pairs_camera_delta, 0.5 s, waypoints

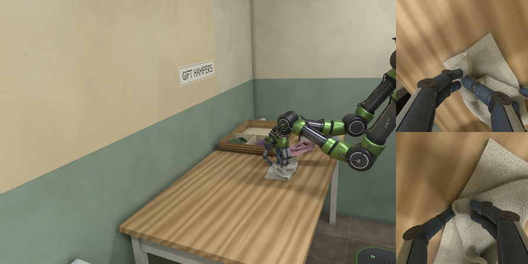R 418 167 1723, 16 94 29, 99 -15 -4, 26, tips 0 -21 146, 12 21 147, -12 22 147. L 424 158 1569, 14 98 17, -41 -10 91, 0, tips 0 9 145, 12 -6 147, -12 -8 147. Base. Camera 1500, -8 -95 -29

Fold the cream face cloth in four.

R: position x=+9 y=-2 z=+0 rotation rx=+0.0 ry=-0.8 rz=+2.8 grip=-20 thumb thumb_x=+0 thumb_y=+11 thumb_z=+0 index index_x=+0 index_y=-11 index_z=+0 middle middle_x=+0 middle_y=-9 middle_z=+0 | L: position x=+0 y=+0 z=+0 thumb thumb_x=+0 thumb_y=-16 thumb_z=-8 index index_x=+0 index_y=+14 index_z=-6 middle middle_x=+0 middle_y=+13 middle_z=-6 | base forward=+0 left=+0 turn_left=+0.0
